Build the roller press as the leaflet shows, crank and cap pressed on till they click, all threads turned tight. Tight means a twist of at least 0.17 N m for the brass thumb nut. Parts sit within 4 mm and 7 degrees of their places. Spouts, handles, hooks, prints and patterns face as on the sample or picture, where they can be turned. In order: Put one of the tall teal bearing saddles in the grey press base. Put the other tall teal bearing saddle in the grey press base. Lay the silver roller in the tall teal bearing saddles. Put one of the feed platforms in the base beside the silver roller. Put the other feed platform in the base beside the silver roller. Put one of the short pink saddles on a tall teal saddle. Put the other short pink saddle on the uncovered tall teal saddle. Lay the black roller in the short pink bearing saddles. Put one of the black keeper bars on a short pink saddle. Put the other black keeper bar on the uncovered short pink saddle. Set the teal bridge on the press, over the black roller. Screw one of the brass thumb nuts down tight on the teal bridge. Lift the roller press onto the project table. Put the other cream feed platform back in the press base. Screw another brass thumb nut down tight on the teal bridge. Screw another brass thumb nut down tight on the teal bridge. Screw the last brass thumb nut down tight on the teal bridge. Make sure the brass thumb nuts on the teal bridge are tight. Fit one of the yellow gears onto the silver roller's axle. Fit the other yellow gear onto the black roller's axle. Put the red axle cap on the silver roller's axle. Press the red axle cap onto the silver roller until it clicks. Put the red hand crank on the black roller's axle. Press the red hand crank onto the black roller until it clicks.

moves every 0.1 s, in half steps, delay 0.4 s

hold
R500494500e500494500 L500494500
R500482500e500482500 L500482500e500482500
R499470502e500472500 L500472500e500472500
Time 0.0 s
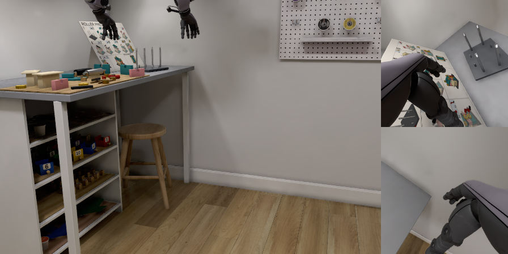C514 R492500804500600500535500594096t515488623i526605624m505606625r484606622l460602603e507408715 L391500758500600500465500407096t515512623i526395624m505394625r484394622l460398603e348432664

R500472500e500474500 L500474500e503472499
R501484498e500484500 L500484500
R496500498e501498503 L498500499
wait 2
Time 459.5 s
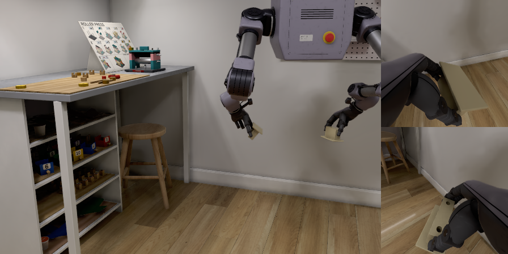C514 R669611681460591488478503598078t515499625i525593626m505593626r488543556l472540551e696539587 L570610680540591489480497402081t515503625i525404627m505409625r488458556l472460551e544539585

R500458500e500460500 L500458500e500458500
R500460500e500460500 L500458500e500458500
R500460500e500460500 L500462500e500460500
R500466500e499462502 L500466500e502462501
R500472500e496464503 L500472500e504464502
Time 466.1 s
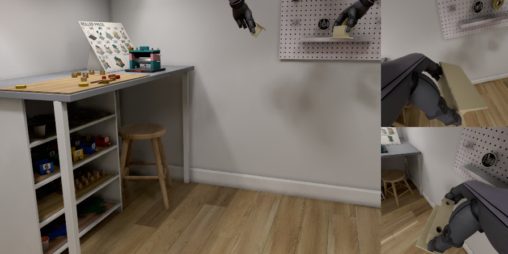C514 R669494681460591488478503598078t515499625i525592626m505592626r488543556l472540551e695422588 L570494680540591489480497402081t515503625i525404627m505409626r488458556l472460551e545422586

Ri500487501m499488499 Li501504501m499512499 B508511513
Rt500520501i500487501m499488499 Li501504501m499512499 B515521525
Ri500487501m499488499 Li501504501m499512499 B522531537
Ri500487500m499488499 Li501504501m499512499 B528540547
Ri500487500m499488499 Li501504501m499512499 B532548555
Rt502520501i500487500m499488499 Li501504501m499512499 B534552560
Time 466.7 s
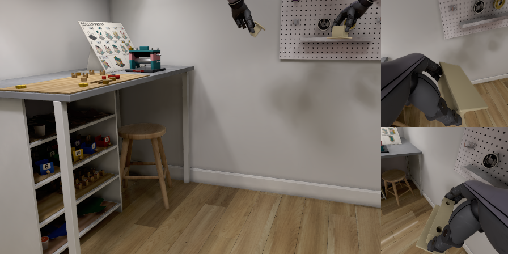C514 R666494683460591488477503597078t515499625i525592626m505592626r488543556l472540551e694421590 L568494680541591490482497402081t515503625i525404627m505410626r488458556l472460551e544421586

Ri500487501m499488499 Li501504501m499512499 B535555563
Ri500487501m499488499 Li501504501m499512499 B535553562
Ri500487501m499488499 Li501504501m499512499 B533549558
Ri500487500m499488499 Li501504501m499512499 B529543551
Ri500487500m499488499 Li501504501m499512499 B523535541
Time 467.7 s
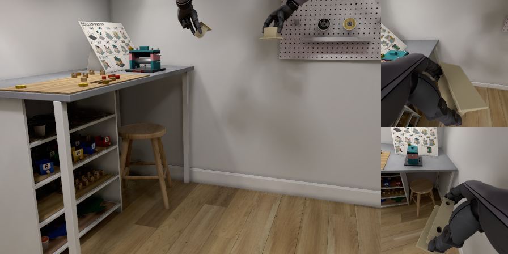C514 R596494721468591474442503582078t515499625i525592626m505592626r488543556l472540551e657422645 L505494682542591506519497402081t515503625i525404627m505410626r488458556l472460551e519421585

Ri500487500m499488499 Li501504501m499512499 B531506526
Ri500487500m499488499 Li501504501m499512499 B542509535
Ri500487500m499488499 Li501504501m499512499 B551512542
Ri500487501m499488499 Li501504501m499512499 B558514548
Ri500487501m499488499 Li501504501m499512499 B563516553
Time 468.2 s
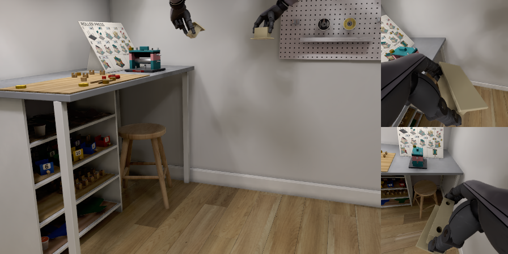C514 R586494726469591472438503578078t515499625i525592626m505592626r488543556l472540551e651421654 L498494682541591508525497403081t515503625i525404627m505410626r488458556l472460551e516421587

Ri500487501m499488499 Li501504501m499512499 B563516554
Ri500487500m499488499 Li501504501m499512499 B563516554
Ri500487500m499488499 Li501504501m499512499 B561516553
Rt502520501i500487500m499488499 Li501504501m499512499 B555514547
Ri500487501m499488499 Li501504501m499512499 B549512541
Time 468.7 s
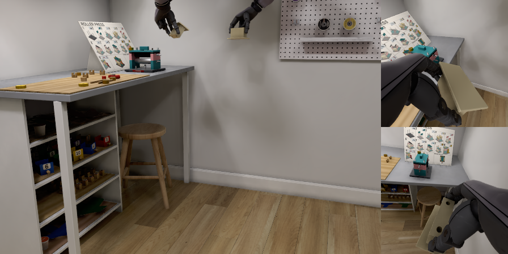C514 R557494751474591467426503567078t515499625i525592626m505592626r488543556l472540551e633422690 L477494694539591515540497409081t515503625i525404627m505410626r488458556l472460551e511421602

Ri500487501m498488499 Li501504501m499512499 B541509534
Ri500487501m498488499 Li501504501m499512499 B530506525
Ri500487500m498488499 Li501504501m499512499 B517504515
Ri500487500m498488499 Li501504501m499512499
Ri500487500m498488499 Li501504501m499512499
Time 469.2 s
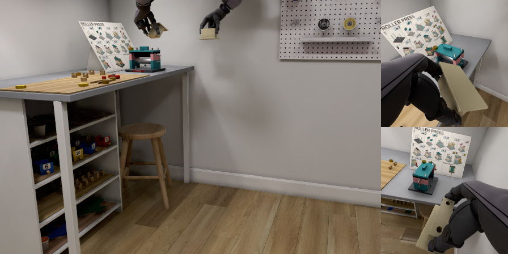C514 R521494772481591463415503552078t515499625i525592626m505592626r488543556l472540551e606422726 L452494701536591521556497417081t515503625i525404627m505410626r488458556l472460551e502421617

Ri500487501m498488499 Li501504501m499512499
Ri500487501m498488499 Li501504501m499512499
Ri500487501m498488499 Li501504501m499512499
Ri500487500m498488499 Li501504501m499512499
Ri500487500m498488499 Li501504501m499512499
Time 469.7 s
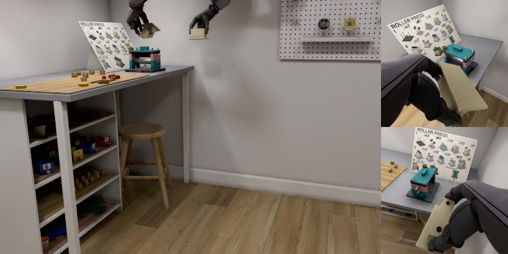C514 R510494777482591462412503548078t515499625i525592626m505592626r488543556l472540551e598422735 L445494702535591523560497420081t515503625i525404627m505410626r488458556l472460551e499421621

Rt501520501i500487500m498488499 Li501504501m499512499
Ri500487501m498488499 Li501504501m499512499
Ri500487501m498488499 Li501504501m499512499
Ri500487501m498488499 L498504504503498499500i501504501m499512499
Ri500487500m498488499 L494518517508496493500i501504501m499512499
Ri500487500m498488499 L487534536515492487500i501504501m499512499
Ri500487500m498488499 L473548556523484480500i501504501m499512499
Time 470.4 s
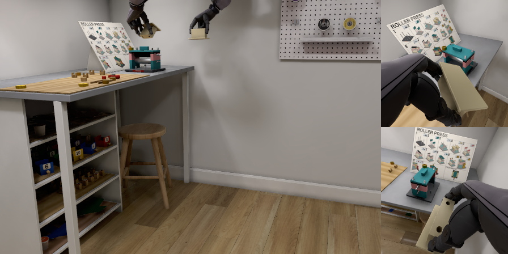C514 R510494777482591462412503548078t515499625i525592626m505592626r488543556l472540551e598421735 L446494702535591523560497420081t515503625i525404627m505410626r488458556l472460551e500421621

Ri500487501m498488499 L462556568529478477500i501504501m499512499
Ri500487501m498488499 L453552573532476476500i501504501m499512499
Ri500487501m498488499 L445546575532474476500i501504501m499512499
Ri500487500m498488499 L437536574529472477500i501504501m499512499
Ri500487500m498488499 L433532572528470476500i501504501m499512499
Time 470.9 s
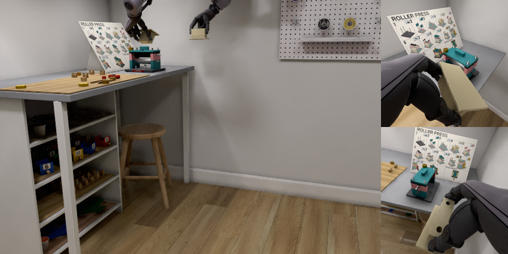C514 R510494777482591462412503548078t515499625i525592626m505592626r488543556l472540551e598421735 L442502712542582538567500426081t515503625i525404627m505410626r488458556l472460551e495428626

Ri500487500m498488499 L432532569527468477500i501504501m499512499
Ri500487501m498488499 L441534560522472482500i501504501m499512499
Ri500487501m498488499 L467538540512484490500i501504501m499512499
Ri500487501m498488499 L494542522i501504501m499512499
Ri500487500m498488499 L507544512i501504501m499512499
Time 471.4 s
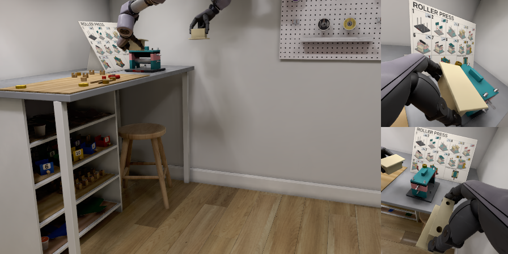C514 R510494777482591462412503548078t515499625i525592626m505592626r488543556l472540551e598421735 L426512733544557570584502446081t515503625i525404627m505410626r488458556l472460551e480443640

Ri500487500m498488499 L507544512500500500500i501504501m499512499
Ri501487500m498488499 L505538512i501504501m499512499
Ri501487501m498488499 L505528509i501504501m499512499
Ri501487501m498488499 L502520505i501504501m499512499
Ri501487501m498488499 L501514503i501504501m499512499
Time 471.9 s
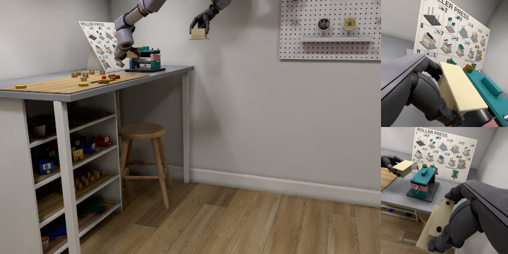C514 R510494777482591462412503548078t515499625i525592626m505592626r488543556l472540551e598421735 L420523741540548578589500454081t515503625i525404627m505410626r488458556l472460551e472449652

Ri501487500m498488499 L500506500t500483502i501504501m499512499
Ri501487500m498488499 Li501504501m499512499
Ri501487500m498488499 Li502504501m499512499
Ri501487501m498488499 Li502504501m499512499
Ri501487501m498488499 L502502501i502504501m499512499
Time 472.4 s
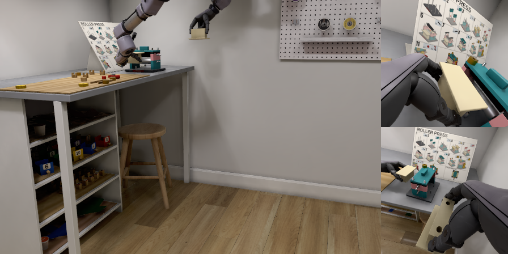C514 R510494777482591462412503548078t515499625i525592626m505592626r488543556l472540551e598421735 L421529743540548578589500454081t515503625i525404627m505410626r488458556l472460551e468451657

Ri501487501m498488499 L507504508500498500500i502504501m499512499
Ri501487500m498488499 L512508517500494500500i501504501m499512499
Ri501487500m498488499 L517512524501492498500i501504501m499512499
Ri501487500m498488499 L520512528501492498500t502483502i501504501m499512499
Ri501487501m498488499 L514508525i501504501m499512499
Ri501487501m498488499 L512504521i501504501m499512499
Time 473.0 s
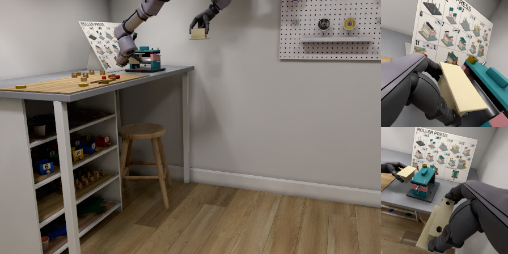C514 R510494777482591462412503548078t515499625i525592626m505592626r488543556l472540551e598421735 L422529744539548578589500455081t514503625i525404627m505409626r488458556l472460551e469451658

Ri501487501m498488499 L508502520t501483501i501504501m499512498
Ri501487500m498488499 L508502520i501504501m499512498
Ri501487500m498488499 L508500520i501504501m499512499
Ri501487500m498488499 L506500514i502504501m499512499
Ri501487501m498488499 L505500512i502504501m499512499
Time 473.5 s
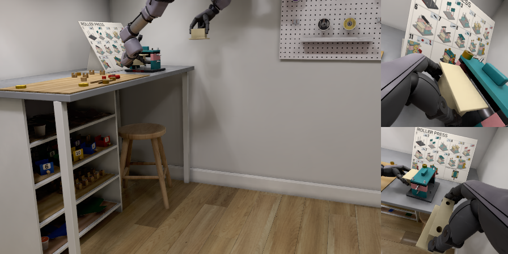C514 R510494777482591462412503548078t515499625i525592626m505592626r488543556l472540551e598421735 L426532751536548580591500459081t515503625i525404627m505410626r488458556l472460551e472452664

Ri501487501m498488499 L504500511i502504501m499512499
Ri501487501m498488499 L503500508i502504501m499512499
Ri501487500m498488499 L503500504i502504501m499512499
Ri501487500m498488499 L502500501i502504501m499512499
Ri501487500m498488499 Lt500483502i502504501m499512499
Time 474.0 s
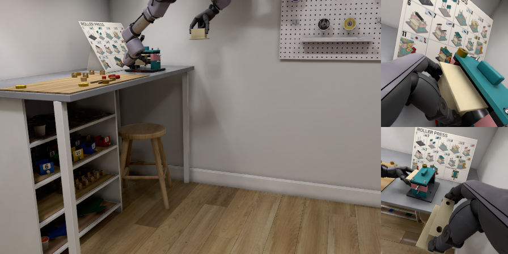C514 R510494777482591462412503548078t515499625i525592626m505592626r488543556l472540551e598421735 L428532755536548580591500459081t515503625i525404627m505410626r488458556l472460551e473452667

Ri501487501m498488499 Li502504501m499512499
Ri501487501m498488499 Li502504501m499512499
Ri501487501m498488499 Li502504501m499512499
Ri501487500m498488499 L500502500501500503500i502504501m499512499
Ri501487500m498488499 L499506502i502504501m499512499
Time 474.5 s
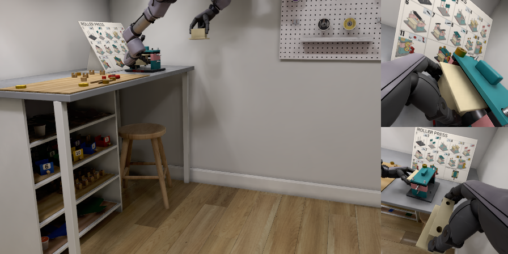C514 R510494777482591462412503548078t515499625i525592625m505592626r488543556l472540551e598421735 L428532756536548580591500459081t515503625i525404627m505410626r488458556l472460551e474452668

Ri501487500m498488499 L499510502i502504501m499512499
Ri501487501m498488499 L500510500i502504501m499512499
Ri501487501m498488499 L500510500502500501500i502504501m499512499
Ri501487501m498488499 L500512500i502504501m499512499
Ri501487500m498488499 L500512500i502504501m499512499
Ri501487500m498488499 L500510500i502504501m499512499
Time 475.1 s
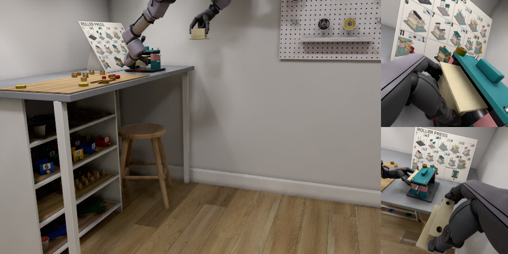C514 R510494777482591462412503548078t515499625i525592625m505592626r488543556l472540551e598421735 L428533756535548580591501459081t515503625i525404627m505410626r488458556l472460551e472452669

Ri501487500m498488499 L500508500i502504501m499512499
Ri501487501m498488499 L500508500i502504501m499512499
Ri501487501m498488499 L500506500i502504501m499512499
Ri501487501m498488499 Li502504501m499512499
Ri501487500m498488499 L500500500i502504501m499512499
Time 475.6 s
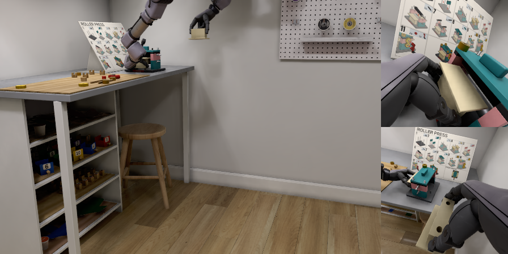C514 R510494777482591462412503548078t515499625i525592625m505592626r488543556l472540551e598421735 L428536756535548581591502459081t515503625i525404627m505410626r488458556l472460551e469453670

Ri501487500m498488499 Li502504501m499512499
Rt500520501i501487500m498488499 Li502504501m499512499
Ri501487501m498488499 Li502504501m499512499
Ri501487501m498488499 Lt502483502i502504501m499512499
Rt502520501i501487501m498488499 L500502500i502504501m499512499
Ri501487500m498488499 Lt501486501i501504501m499510499
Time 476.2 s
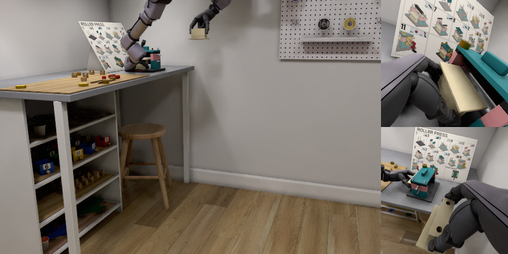C514 R510494777482591462412503548078t515499625i525592625m505592626r488543556l472540551e598421735 L428537756535548581591502459081t515503625i525404627m505410626r488458556l472460551e467453671

Ri501487500m498488499 L499502502t500494501i501502501m499504500
Ri501487500m498488499 Lt499500500i500499500m500499500
Ri501487501m498488499 L500502500t499500500
Ri501487501m498488499 Lt500499500m500498500
Ri501487501m498488499 Lt500500501i500499499
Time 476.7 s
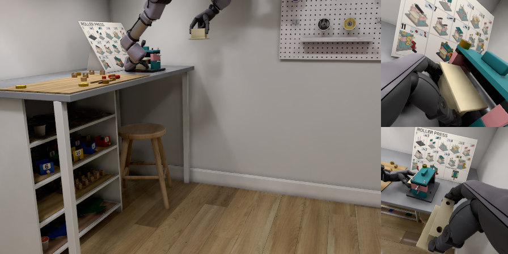C514 R510494777482591462412503548078t515499625i525592626m505592626r488543556l472540551e598421735 L428538756535548581591502459081t515503625i525404627m505410626r488458556l472460551e467453671

Ri501487500m498488499 Lt500501500m500497500
Ri501487500m498488499 Lt501504499i500497499m500492500r500501502l500501502
Ri501487500m498488499 Lt501504499i501492498m500487500r500501505l500501504
Ri501487501m498488499 Lt501504499i501489497m500484499r500501505l500501504
Ri501487501m498488499 Lt500501500i501490497m500487498r500501506l500501505
